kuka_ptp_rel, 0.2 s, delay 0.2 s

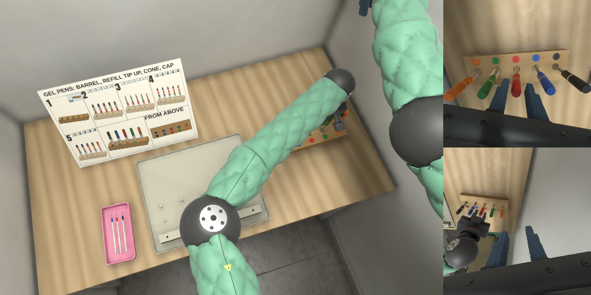R joints 108 -13 114 46 51 100 -46, 993 -385 413, -30 -8 -95, 28 -96 -1, 30. L joints 87 0 -100 68 91 -80 -135, 846 -234 135, 0 0 -100, 38 92 0, 28. Torso joints 725. Base. Camera 534 220 1068, 34 -14 -93, -38 -92 0

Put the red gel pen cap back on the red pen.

L: PTP_REL {A1 1.45, A2 0.28, A3 0.72, A4 0.61, A5 1.06, A6 -1.18, A7 0.13}
L: GRIP(50.0)
